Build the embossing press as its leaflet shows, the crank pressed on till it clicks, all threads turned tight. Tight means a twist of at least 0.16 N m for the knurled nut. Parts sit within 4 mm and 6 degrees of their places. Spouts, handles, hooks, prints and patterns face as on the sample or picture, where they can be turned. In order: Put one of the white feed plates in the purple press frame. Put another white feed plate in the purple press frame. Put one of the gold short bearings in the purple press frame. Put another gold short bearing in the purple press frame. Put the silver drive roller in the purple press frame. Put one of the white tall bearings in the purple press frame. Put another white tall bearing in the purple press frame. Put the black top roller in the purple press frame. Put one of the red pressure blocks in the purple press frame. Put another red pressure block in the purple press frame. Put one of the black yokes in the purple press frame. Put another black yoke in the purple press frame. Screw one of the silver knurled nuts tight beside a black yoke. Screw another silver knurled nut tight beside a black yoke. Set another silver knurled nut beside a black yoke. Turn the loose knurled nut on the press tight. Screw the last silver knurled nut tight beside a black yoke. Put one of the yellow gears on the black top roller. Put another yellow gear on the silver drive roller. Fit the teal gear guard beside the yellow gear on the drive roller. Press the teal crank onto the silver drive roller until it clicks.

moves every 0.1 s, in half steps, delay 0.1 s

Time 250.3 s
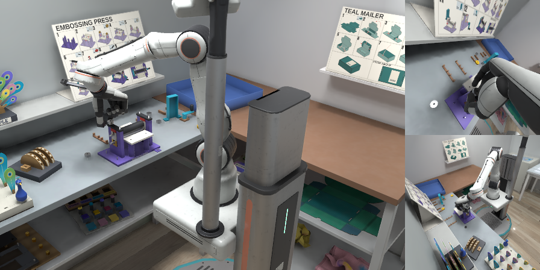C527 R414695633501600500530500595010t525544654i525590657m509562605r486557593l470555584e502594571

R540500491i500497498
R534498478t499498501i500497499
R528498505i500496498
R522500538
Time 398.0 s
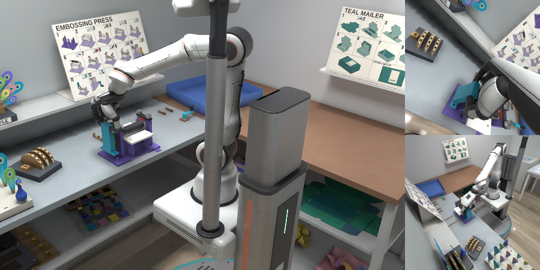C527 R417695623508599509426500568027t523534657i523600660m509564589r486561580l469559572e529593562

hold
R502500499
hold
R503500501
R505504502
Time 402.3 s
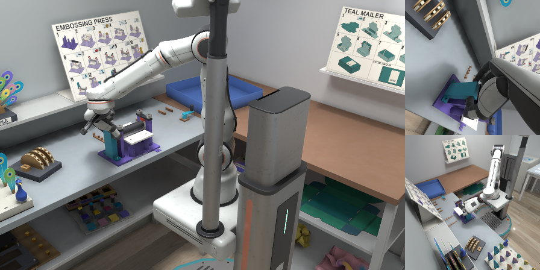C527 R419701624536584540427499568029t522532658i522603662m509564589r486561580l469559572e512593566

R503492501t500498506i499502506
R499476498t499499504
R496454495t497499502i500501500m500499505r500499502l500499502
R497432493499500503500t498498501i500501499m500499508r500499505l500499505
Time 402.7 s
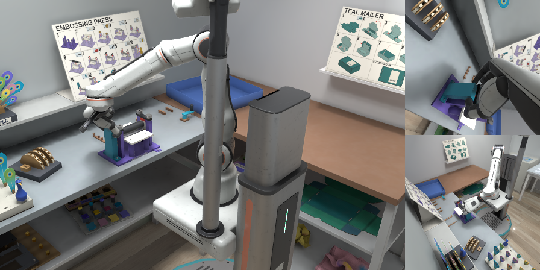C527 R419697624536584540427499568032t521531664i521605668m509564589r486561580l469559572e513593566

R502422499t501499497i500500495m500498516r500496514l501496512
R511422515496500502500t504507490i502495490
R525434535495500502500t504510491i503490491
R542458560495500502500t502508494i502490495r500500501
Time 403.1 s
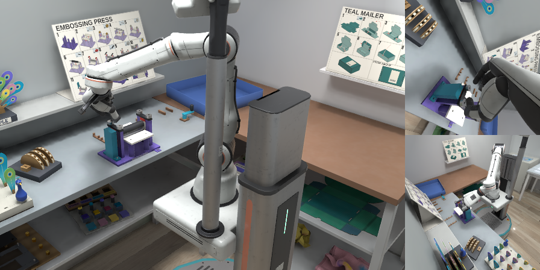C527 R419682625534586539427499568025t523534658i523601659m509561605r486557593l469555584e521592565

R558482579496500502500t501504498i501497498
R565494589497500503500t500497499i500500499m500500499l501501499
R568498592497500503500t499492500i500498500m500501500l501500500
R567498590497500503500t500499500
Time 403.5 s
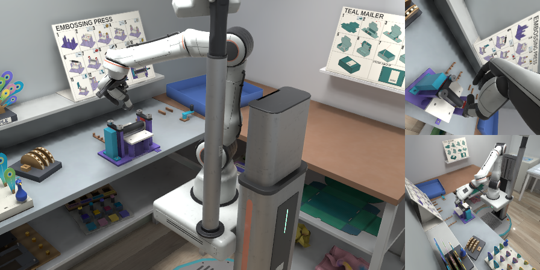C527 R431678642532588535427500568020t524537654i524595656m509562605r486557594l470555584e529593562

R568500592497500503500t500503500i500499500
R569498594500500504500t501509498i501496498m500500497r500501498l500501498
R569498594500498504500t500502500i500499500m499500500r500501500l500501500
R565498591499498503500t500501500i500498500
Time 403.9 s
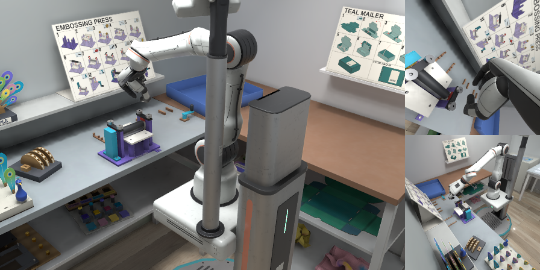C527 R445678662530590532427500568015t524541653i525591655m509562604r486557593l470556584e530593557

R566498593497500503500t500504499i500495498m500500498r500500497l500500498
R565500591497500503500t500500501i500499500m500500501r500499500l500499500
R566502593499500503500t500499501i499502501
R564514588499500503500t500498501m500500502
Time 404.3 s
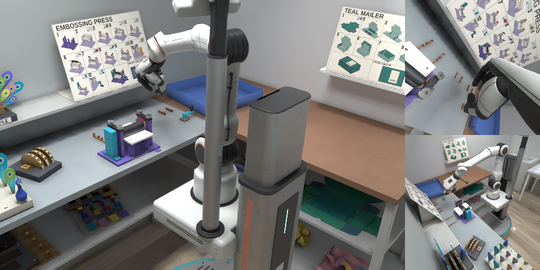C527 R459678681527592529426501567013t524542654i525590655m509562604r486557592l470555583e525593558

R562528584499500503500
R558548579499500503500
R552564571499500503500
R551574569497500503500
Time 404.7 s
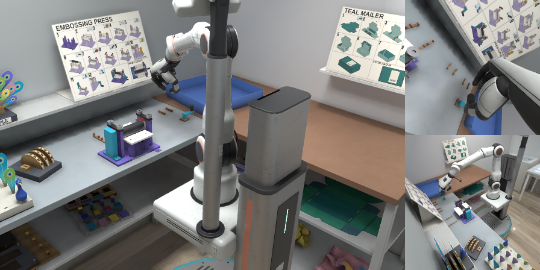C527 R472685699525593527426501567015t524541654i524592656m509562605r486557593l470555584e519592569

R551576569497500503500
R548576568499500503500
R547576564499498503500
R541570556499498503500
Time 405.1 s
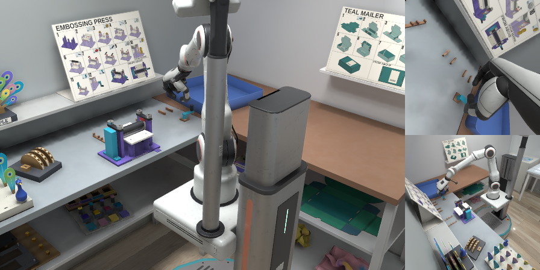C527 R483701714523594524426501567015t524541654i524592656m509562605r486557593l470555584e515595585

R530558541
R516542521
R505524506
R499510498500500500500
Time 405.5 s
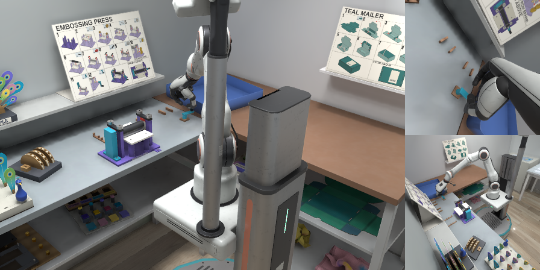C527 R489712722522595523425501567015t524541654i524592656m509562605r486557593l470555584e515599598

hold
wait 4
R499498498
hold
hold
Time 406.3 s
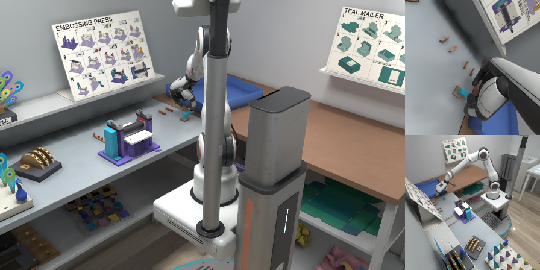C527 R488713721522595523425501567015t524541654i524592656m509562605r486557593l470555584e515599599

hold
R499508498501500502500
R501518497501498502500
R501530497501496502500
R501536497502496504500
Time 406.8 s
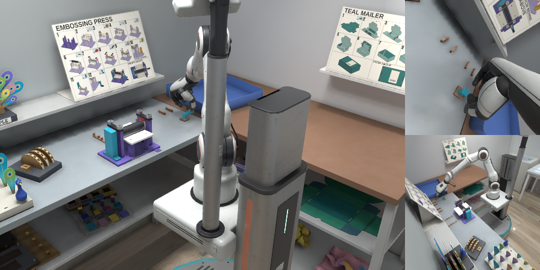C527 R488715721521595523425501566015t524541654i524592656m509562605r486557593l470555584e515600600

R500536496
R501524497t500504500i500497500
R499516498t500507500i500495500
R499508498
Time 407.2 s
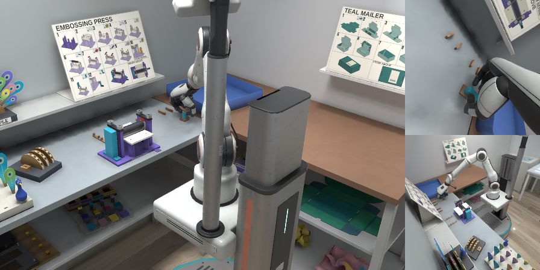C527 R488723721520595524424499565014t524541654i524592656m509562605r486557593l470555584e515601604

Rt500498500i500495500
Ri501495500
Ri501495500
Ri501495500
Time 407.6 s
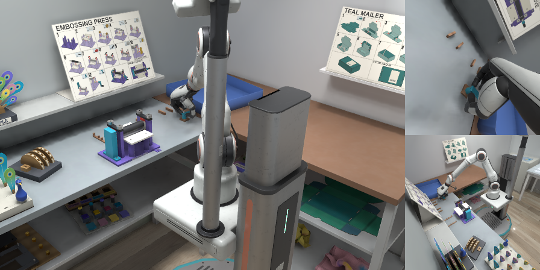C527 R488724721519595524424499565009t524543655i525586657m509561605r486557593l470555584e515601604

Ri500495500
Rt501506499i501496498
Rt502515495i502489493m500500496r500501497l501501497
R504494498t502522491i503482489r500500496l501501496
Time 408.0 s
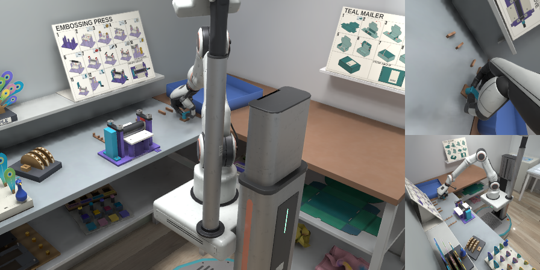C527 R488724721519595524424499565008t524543655i526582657m509561605r486557593l470555584e515601604

R504486498t503522490i504481488m500500495r500500496
R502476499500498500500t502522490i504479488m500500495r500500496l501501496
R501468497r500500496
R498468490495500502500m500500496r500501496l501501497
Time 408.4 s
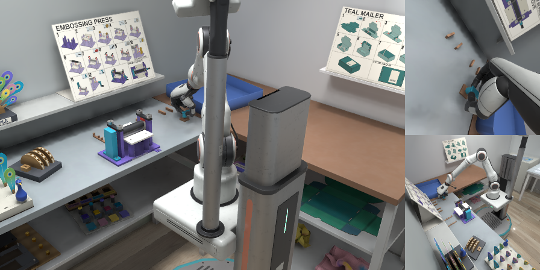C527 R488721721519595524424499564004t524546654i526582656m509562599r486557588l470556580e515601603

R494472481489502509500t504521491m500500496r499501496l500501497
R487478471480502518500
R479486459469500525500m500500496r499501496l500501497
R475492450463500530500
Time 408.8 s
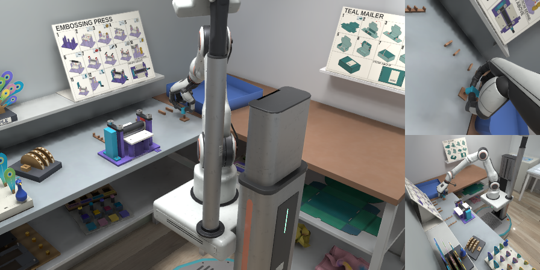C527 R486716717513598516424499565004t523546654i529582656m509562594r486558583l470558575e516600600

R473496444458500534500m500501497r500502498l500501498
R473496444457502537500
R472498443457502537500t505522490m500502498r500502499l500501499
R472498443457500537500
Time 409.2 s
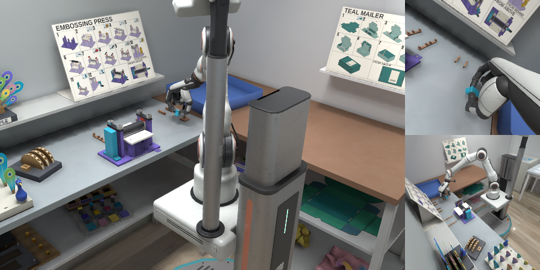C527 R479715704489599488425500566004t523546654i529582656m509563590r486559581l469559573e518601604

R471500441456500538500
R469502442457502537500
R468504440458502539500
R470504439458500539500
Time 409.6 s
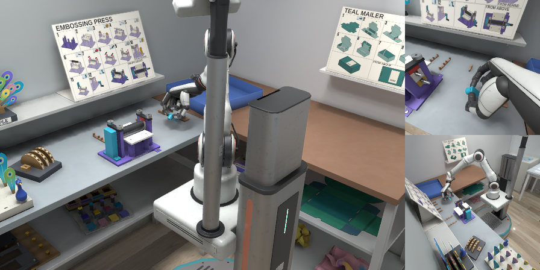C527 R472714691465585461425500567005t523546654i529582656m509564589r486560580l469560572e521605611

R471504441457500537500
R468506440457500537500t506522490r499501499
R470506443463500534500
R471504450470502527500
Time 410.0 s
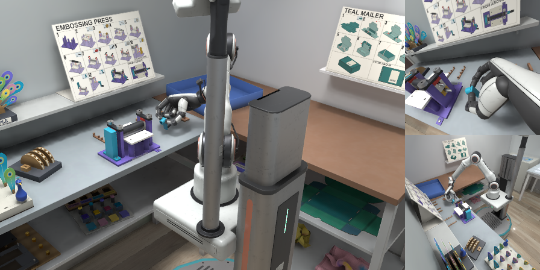C527 R464713677445557439426500567005t523546654i529582656m509564589r486561580l469560572e522611619

R475502459478502519500
R482502471488500512500
R488502483
R494500492498500501500
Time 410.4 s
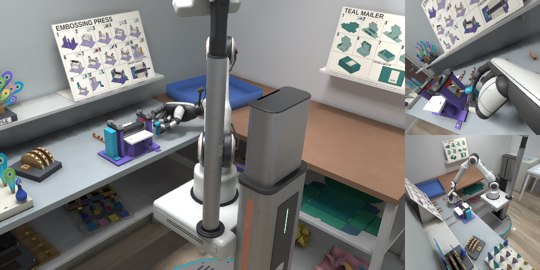C527 R458713667437538432426500568005t524546654i529582656m509564589r485561579l469560572e522614624

hold
hold
R499498498499500498500
R498500495494506492500
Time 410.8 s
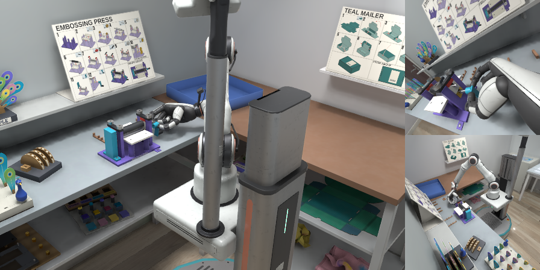C527 R457713667437537432426500568005t524546654i529582656m509564589r485561579l469560572e522614624

R495504494489512485500t506522489
R495502494490510487500
R497500493
R497498493
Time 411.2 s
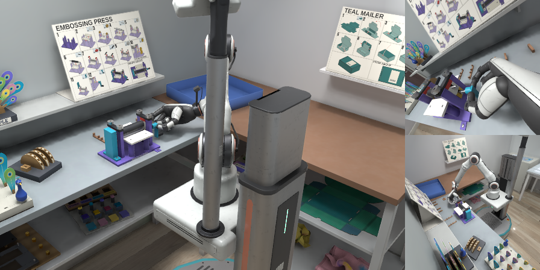C527 R456714666436538433431511572005t526546654i529582657m509564589r485561579l469560572e521612620

R494498492502500499500
R491498491
R493498490
R493498490
